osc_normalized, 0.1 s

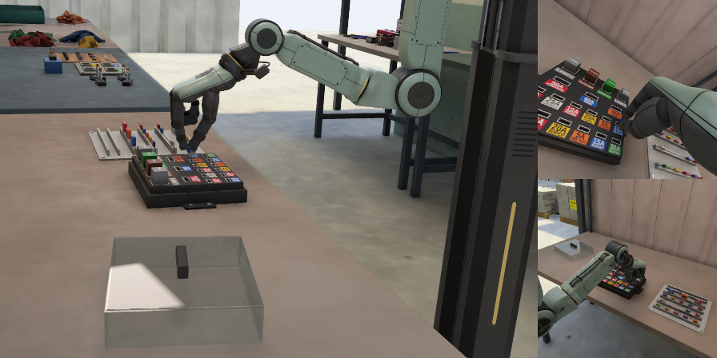R 551 93 918, 11 2 -99, 98 18 11, 0, tips 20 47 149, 22 65 150, 8 53 76, -13 51 68. Base. Camera 414 1462 1269, -2 -96 -29, -100 1 6

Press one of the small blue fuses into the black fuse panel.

[0.000, 0.000, 0.000, 0.000, 0.000, 0.000, 1.00, 0.000, 0.000, 0.000, 0.000, 0.000, 0.000, 0.000, 0.000, 0.000, 0.000, 0.000, 0.000, 0.000, 0.000, 0.000]
